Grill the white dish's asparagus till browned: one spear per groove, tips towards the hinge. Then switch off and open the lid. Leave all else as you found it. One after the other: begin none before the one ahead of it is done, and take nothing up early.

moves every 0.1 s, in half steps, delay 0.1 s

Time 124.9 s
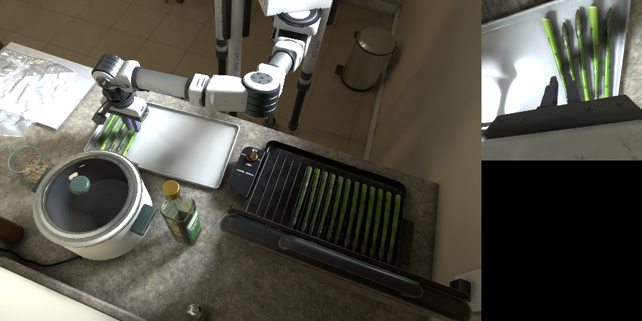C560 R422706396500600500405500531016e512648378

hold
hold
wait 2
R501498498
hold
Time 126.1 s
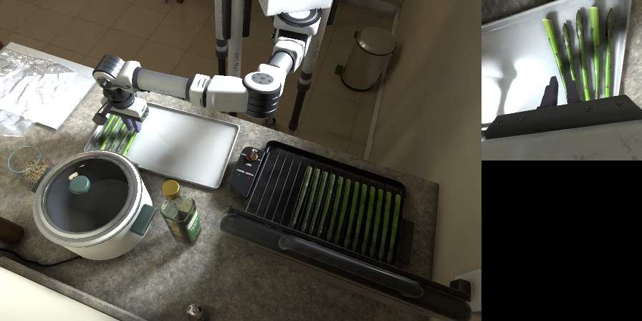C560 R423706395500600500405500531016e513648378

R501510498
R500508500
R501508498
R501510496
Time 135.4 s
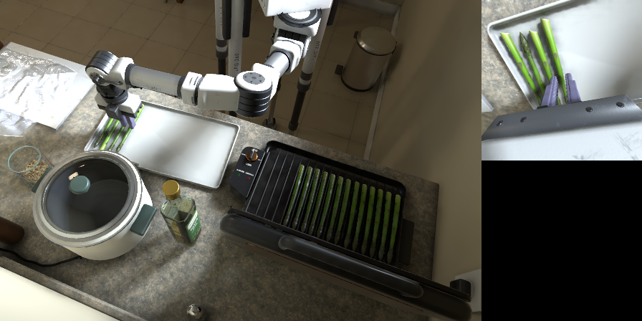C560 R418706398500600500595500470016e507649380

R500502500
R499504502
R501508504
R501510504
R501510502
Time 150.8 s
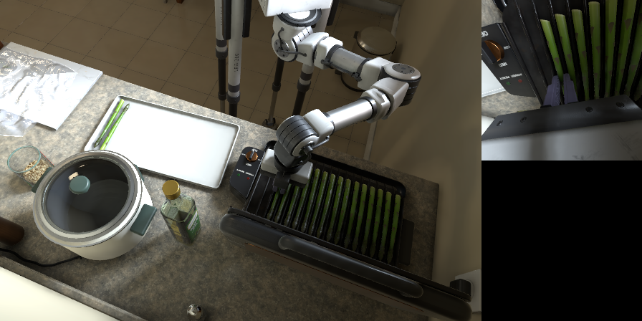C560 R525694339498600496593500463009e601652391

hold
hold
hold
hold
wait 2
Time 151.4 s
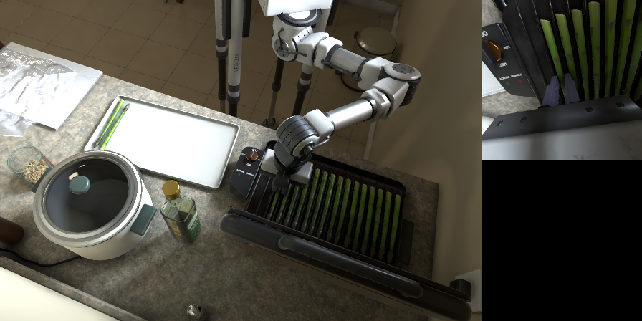C560 R525694339498600496593500463013e601652391

R485480508
R466460517
R427462535
R396482551
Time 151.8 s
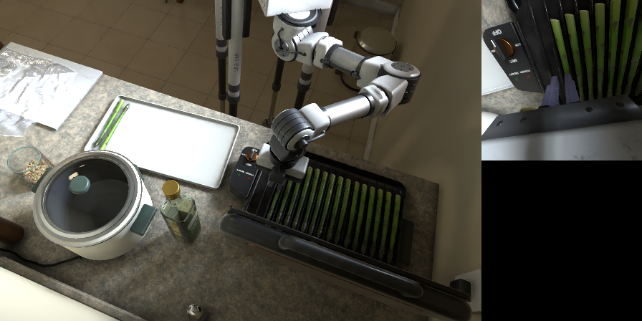C560 R519689342498600495593500464013e597649390

R376496562502500499500e429482458
R373500563502498499503e419482458
R375502564502496501500e414484460
R375502564
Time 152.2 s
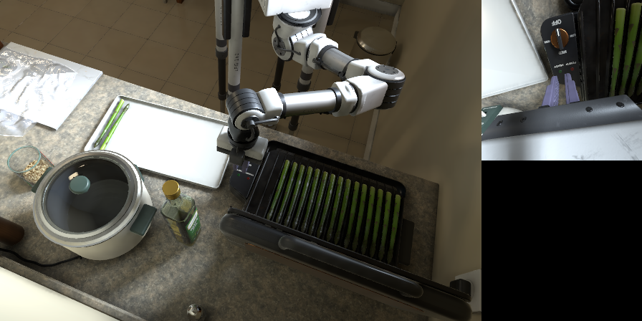C560 R494689355499600496594500465013e581645381

R375506564502498501500
R376510562502498501500
R376518562502496501500
R378522562
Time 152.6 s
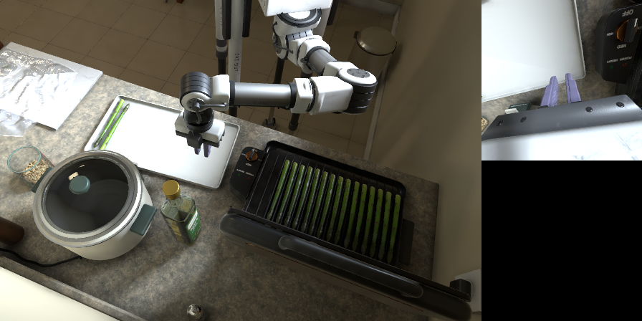C560 R470691367499600498594500466016e560642376

R378526562502498501500
R378526560502498501500
R378528560502496501500
R378528560e377518508
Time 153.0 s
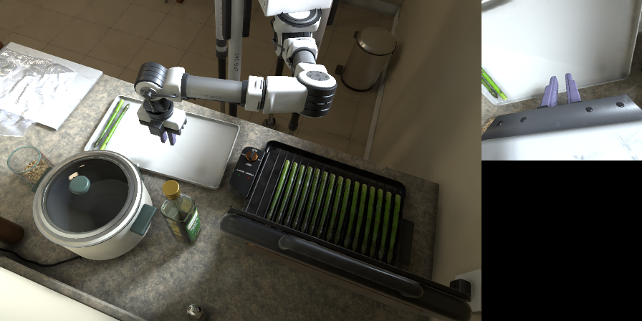C560 R442697381500600499595499469016e536642374

R378528562502498501500
R378528560502498501500
R380528561
R383526558501498502500
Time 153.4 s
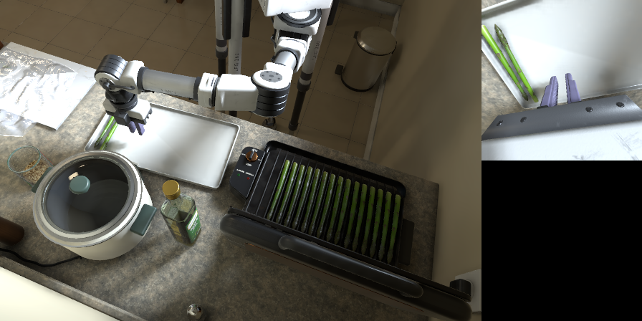C560 R418703394501600500595499470016e511646379

R400522550
R425518536
R459510519
hold
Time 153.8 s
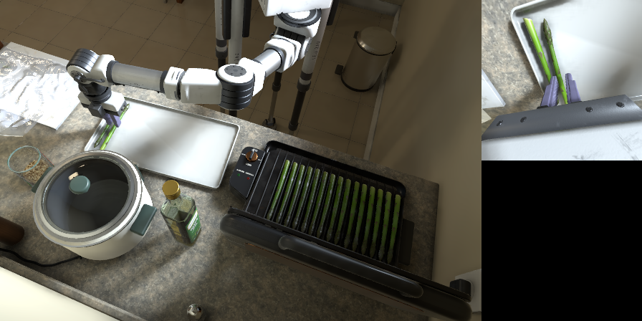C560 R405706401500600501595500470016e495650386

hold
hold
R502502501
R504504501
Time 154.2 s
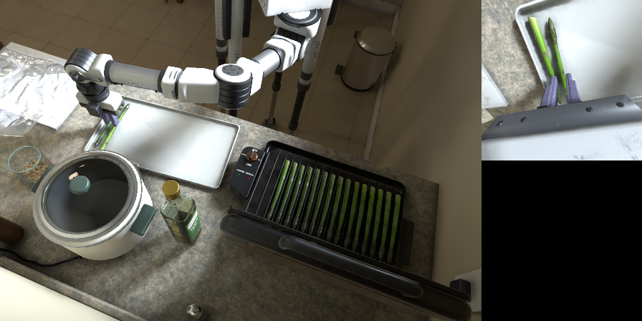C560 R405706401500600501595500470016e496650386

R504506501
R504508499
R504510501
R504510501
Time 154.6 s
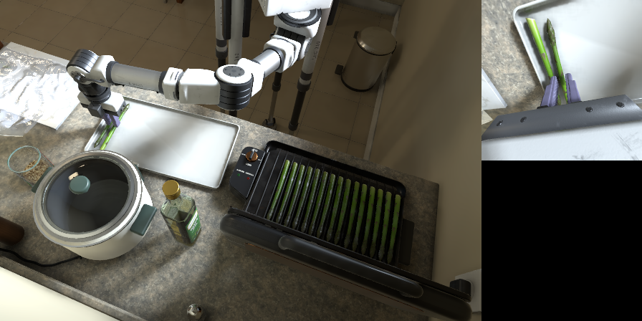C560 R406707401500600501595500470016e496650386

R504510501
R504510499
R503510497
R501510498
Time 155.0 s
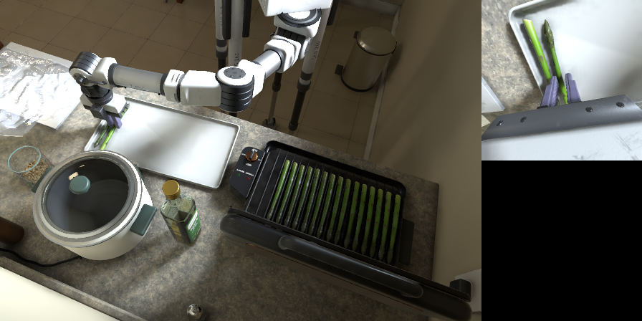C560 R407709401500600501595500470016e497651385

R500508500
R500506500
hold
hold
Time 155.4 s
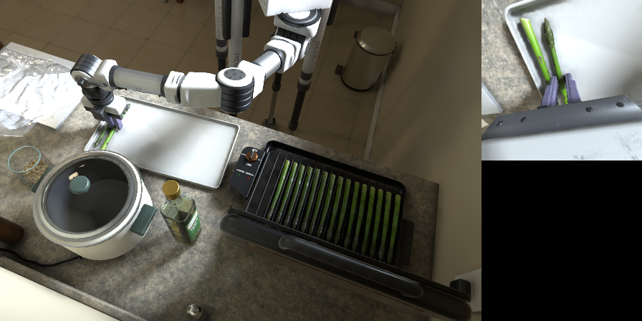C560 R407710401500600501595500470016e497651385

R500500500500502500497
hold
hold
R500500500500498500497
hold
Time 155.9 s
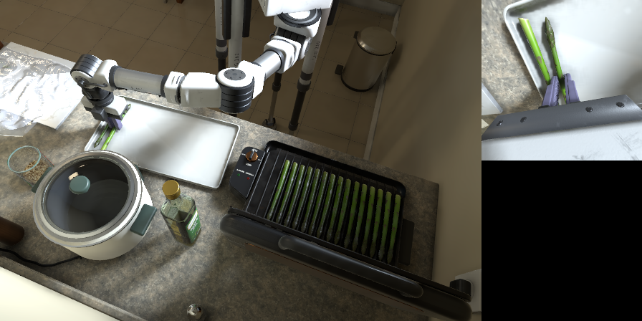C560 R407710401500600501595500469011e497652385

R500500500500500500497
hold
hold
hold
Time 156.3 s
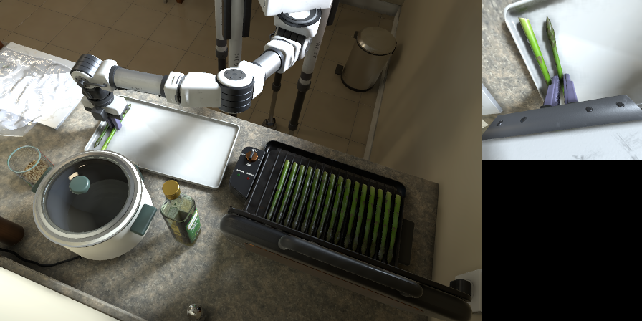C560 R407710401500600501595500470009e497652385

hold
R512474495
R529452487500504500500
R564446466498522499500
R596458451498544499500
R609468440498570499500
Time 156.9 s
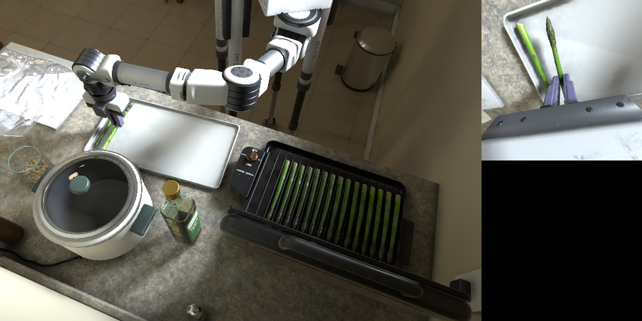C560 R415702396500600500592500461009e508646380

R606472443499588498500
R603474447499598498500
R600474448499600498500
R601474446499600498500e596518478
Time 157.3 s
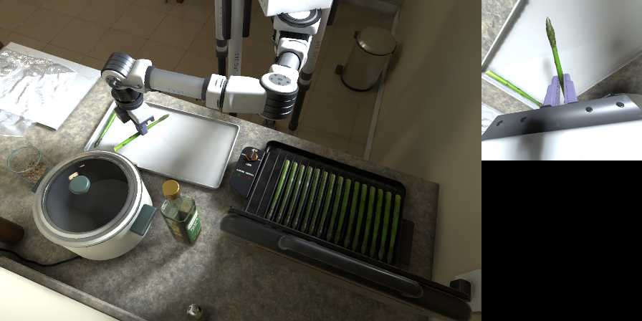C560 R436696385499600499554500416009e529646374

R599474447499600498500
R599474447499600498500
R600474448497600497500
R600478448497600497500e596494507
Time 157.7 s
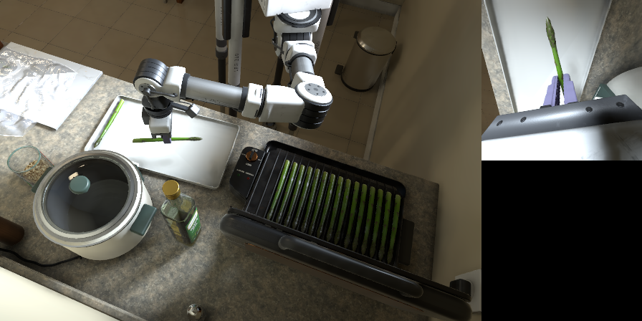C560 R456691374499600498488498401009e548650371

R601482446497600497500e595496511
R601484446497600497500e594486519
R601488446499602496500e590498520
R601492446497600495500e587488529
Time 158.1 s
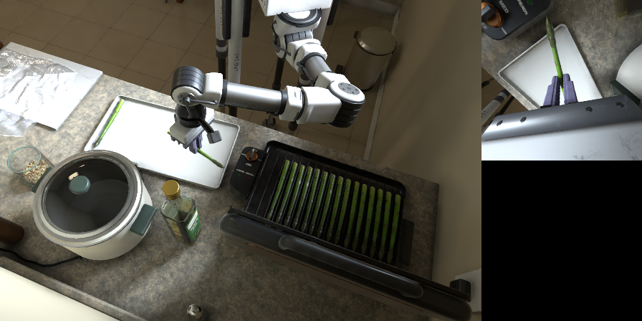C560 R476687363498600497428496431009e568649375

R601498446497600495500e583502528
R603500447497600495500e582496534
R604500445497600495500e579502535
R608504442497590497500e576504539
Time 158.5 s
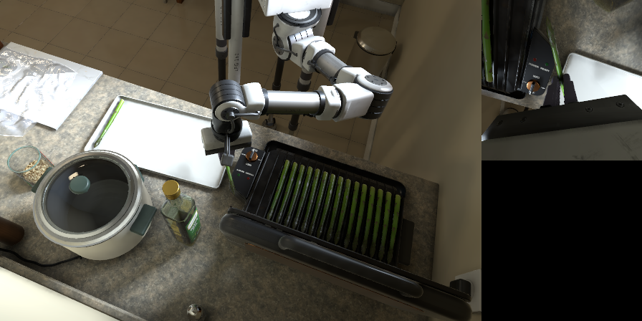C560 R499687351498600496400498502009e584649381

R611508441497574497500e571502542
R596516449499546498500e556504535
R571520462499522498500
R537516481
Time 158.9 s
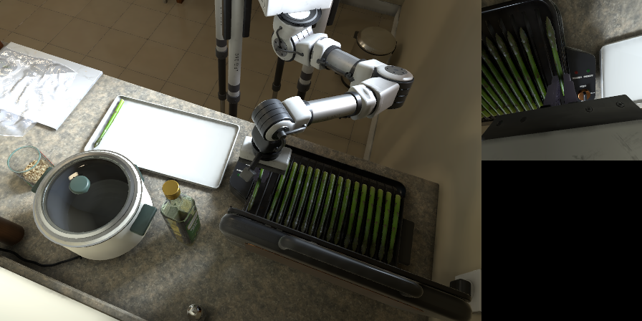C560 R516689342498600496407499536009e596650388

R514506494
hold
hold
hold
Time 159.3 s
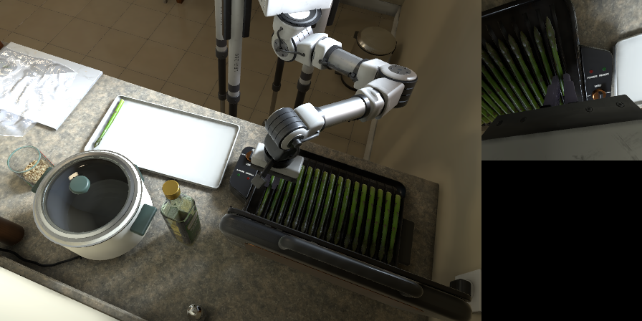C560 R520690340498600495407500537009e597651389

R500502500
R500504500
R501508502500498500500
R501512502
R503512505500498500500
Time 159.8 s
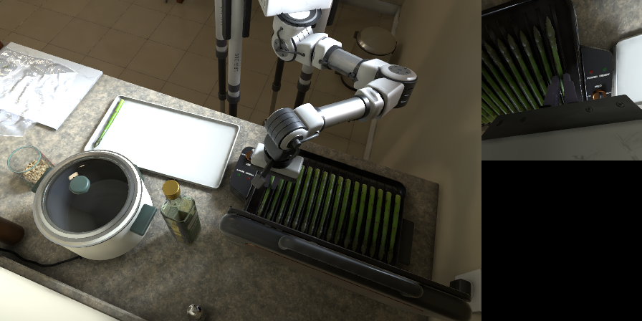C560 R520691340498600495407500537009e597651389

R501512502
R502510501
R500512500
R500512500500500500504
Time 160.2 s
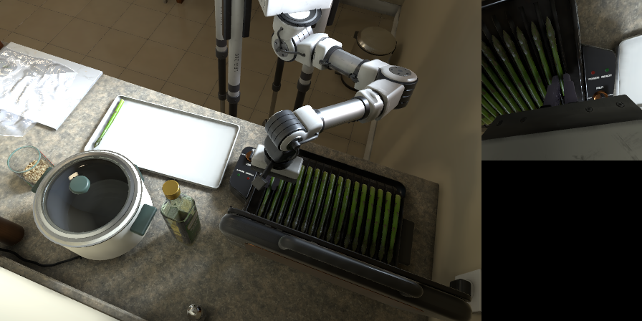C560 R520693341498600495407500536009e598652389

hold
hold
hold
hold
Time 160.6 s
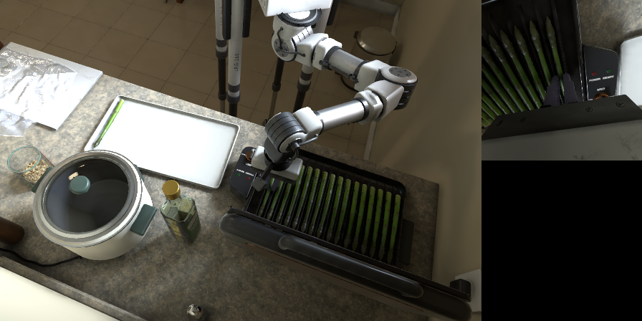C560 R520695341498600495407500536011e598653389

hold
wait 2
R486478506
R468460518
R429462536
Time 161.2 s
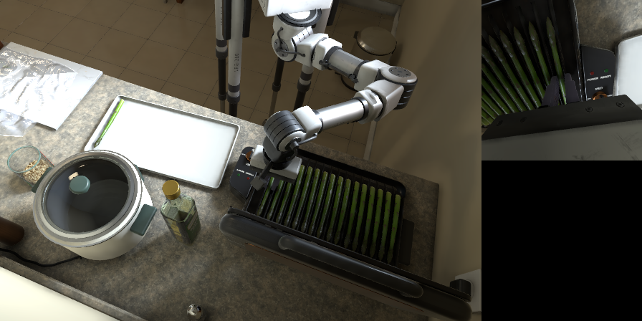C560 R517691342498600495407500536013e596651388

R399482554
R380496563502498501500
R377500566502498499503
R377500566502498501500
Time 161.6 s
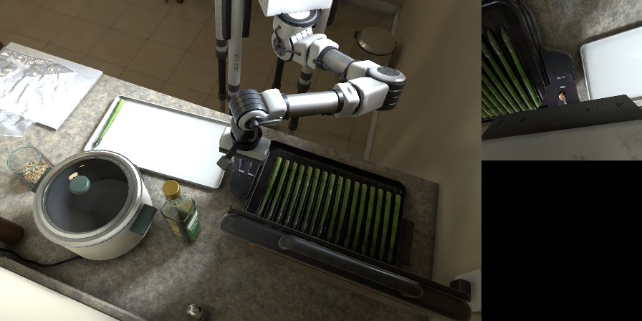C560 R496689354499600496406500535013e582646381

R375502566502498501500
R377506566
R377510566502498501500
R377516564502498501500
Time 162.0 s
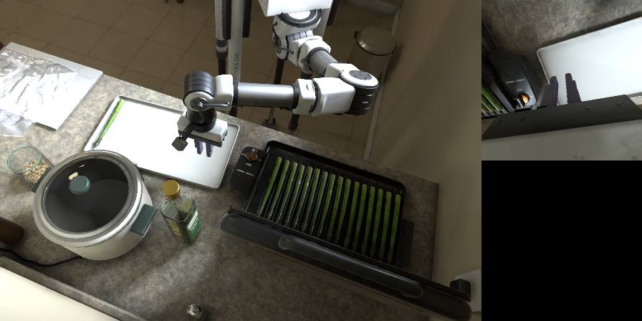C560 R471690367499600497406500534016e562643376

R379522565502498501500
R379526565502498501500
R379528565502498501500
R380528563502498501500
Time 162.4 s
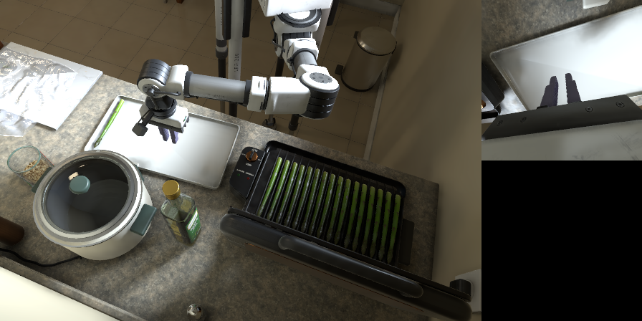C560 R447695381500600499405500532016e538643374

R380528563
R380528563502498501500
R379528565
R382528564501498502500
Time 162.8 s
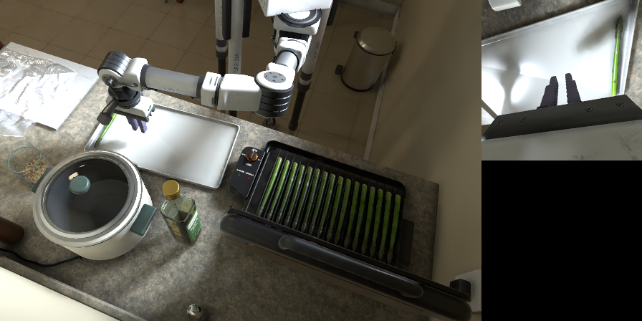C560 R423701393501600500405501531016e512646379

R384526562
R402522551
R426518539
R459510519
